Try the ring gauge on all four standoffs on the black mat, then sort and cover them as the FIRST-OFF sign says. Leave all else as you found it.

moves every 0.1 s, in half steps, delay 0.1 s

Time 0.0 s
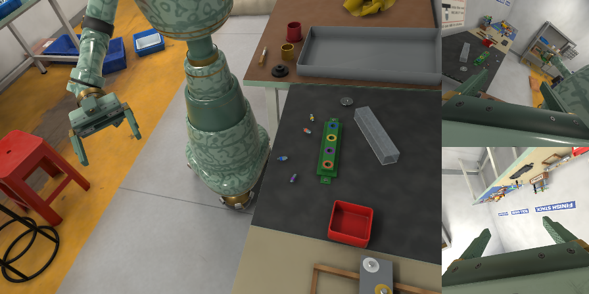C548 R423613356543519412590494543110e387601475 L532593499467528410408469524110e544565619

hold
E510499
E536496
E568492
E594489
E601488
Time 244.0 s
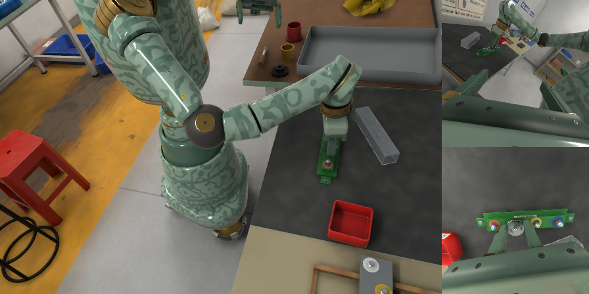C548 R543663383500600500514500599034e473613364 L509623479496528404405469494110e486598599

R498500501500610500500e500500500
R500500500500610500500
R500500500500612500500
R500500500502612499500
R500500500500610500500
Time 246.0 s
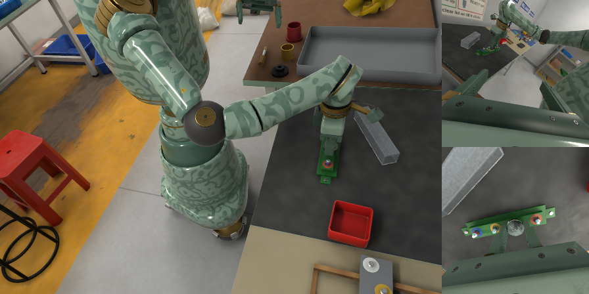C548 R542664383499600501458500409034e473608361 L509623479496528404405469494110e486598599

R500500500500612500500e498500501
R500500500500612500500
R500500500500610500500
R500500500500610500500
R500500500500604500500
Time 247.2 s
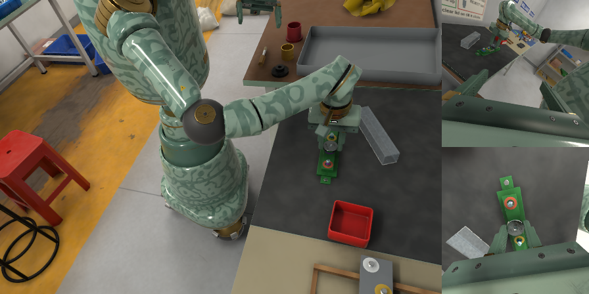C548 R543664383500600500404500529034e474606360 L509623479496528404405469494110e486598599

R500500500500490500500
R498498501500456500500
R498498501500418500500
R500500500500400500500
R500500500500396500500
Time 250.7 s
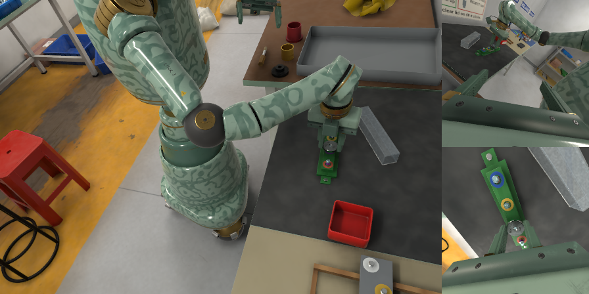C548 R543664383499600500589501454034e473610362 L509623479496528404405469494110e486598599

R500500500500536500500
R500500500500540500500
R500500500500568500500
R498500501500590500500e496502500
R498500501500576500500
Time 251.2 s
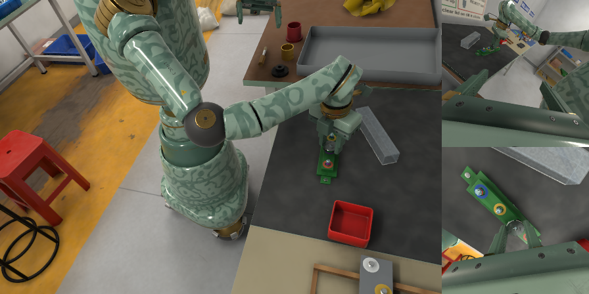C548 R543664383499600500560501420034e473610362 L509623479496528404405469494110e486598599

R500500500500552500500
R500500500500540500500
R500500500500538500500
R500500500500536500500
R500500500500540500500
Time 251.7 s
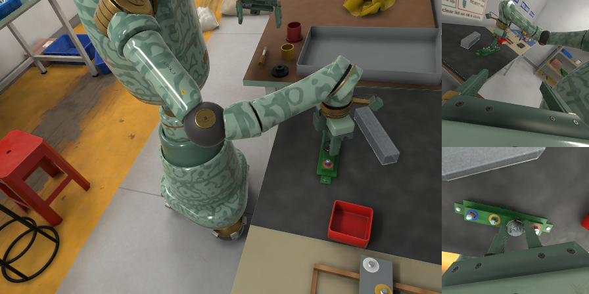C548 R543664383499600500511500401034e473609362 L509623479496528404405469494110e486598599

R498500501499568498500
R498500501499596498500
R500500500502608499500
R500500500503610501500
R500500500500612500500
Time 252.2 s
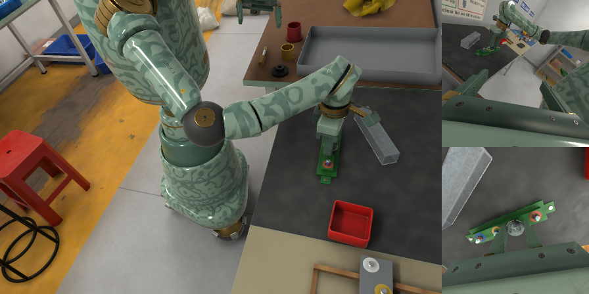C548 R543664383500600500444500417034e473608361 L509623479496528404405469494110e486598599

R501500502500614500500
R500500500500468500500
hold
hold
hold
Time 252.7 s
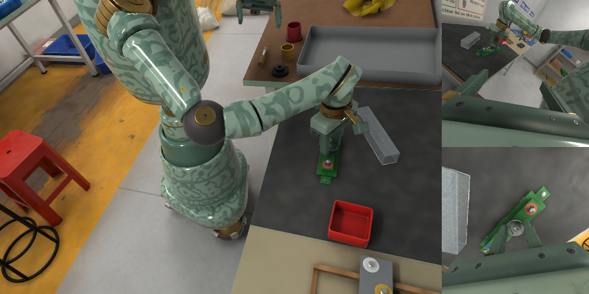C548 R542664383499600500424500435034e473607361 L509623479496528404405469494110e486598599

hold
R500498500500456500500
R500498500502412499500
R500498500502398499500
R500498500500396500500
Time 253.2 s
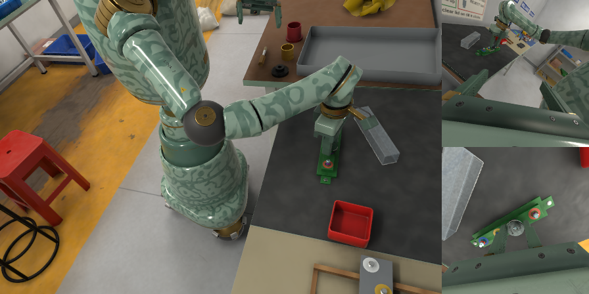C548 R542664383499600501449500414034e473608361 L509623479496528404405469494110e486598599

R500498500499394498500
R500500500499394498500e497510506
R500500500500394500500
R500498500500394500500
R500498500502394499500
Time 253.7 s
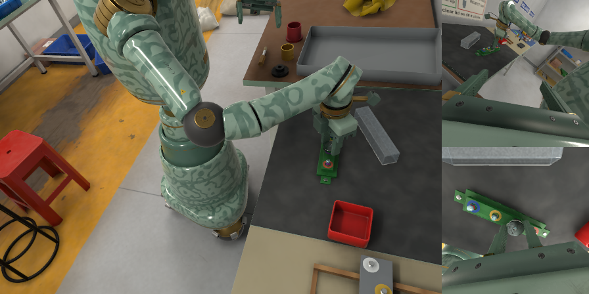C548 R542664382499600501544501410034e473609362 L509623479496528404405469494110e486598599

R500498500502396499500
R500498500499396498500
R498498501499396498500
R498498501500394500500e499512505
R500500500500394500500
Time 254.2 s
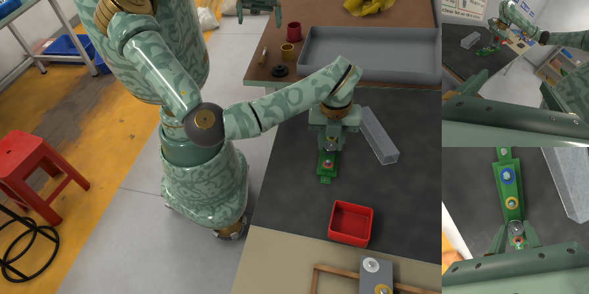C548 R542664382499600501599501486034e473610362 L509623479496528404405469494110e486598599

R500500500502394499500
R498498501502394499500
R498498501500396500500
R500498500500396500500
R500498500500394500500
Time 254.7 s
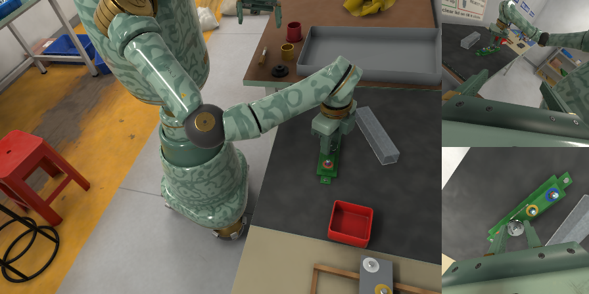C548 R543664383499600501566500575034e473612364 L509623479496528404405469494110e486598599

R498500501502394499500
R497500499502394499500
R499498498502394499500e497510506
R500498500500396500500
R498498501500402500512
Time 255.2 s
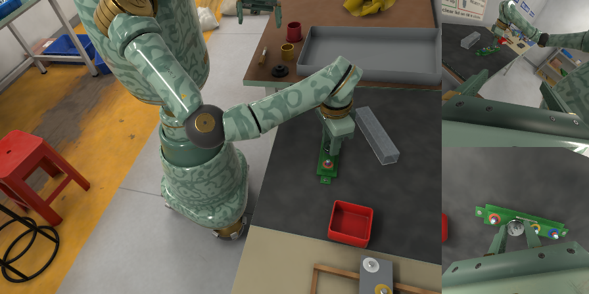C548 R543664382499600501482499598034e472613364 L509623479496528404405469494110e486598599

R498498501500440500500
R499500498500488500500
R500500500500544500500
R500498500500588500500
R498498501500608500500
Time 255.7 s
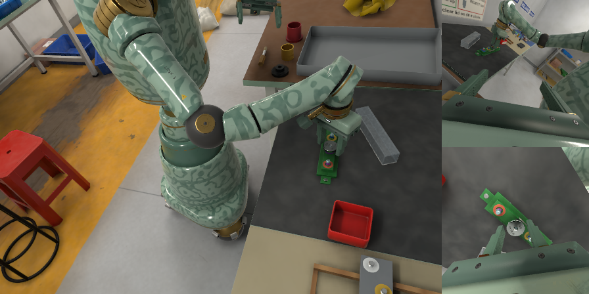C548 R543664382499600501444499583046e473614365 L509623479496528404405469494110e486598599

R498500501500612500500
R500500500498612501500
R500498500498612501500e500498500
R500498500500612500500
R500500500500610500500
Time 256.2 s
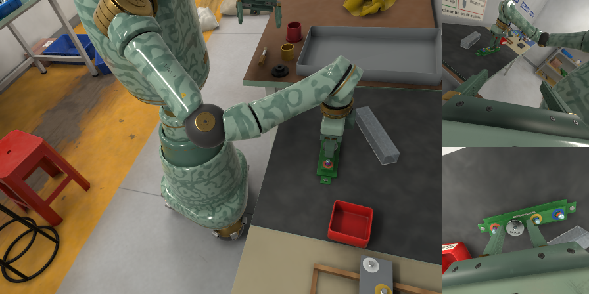C548 R543664383499600501543500590046e473612364 L509623479496528404405469494110e486598599

R499500498498612501500
R497498499498612501500
R498498501500612500500
R501500502500612500500
R500498500500612500500
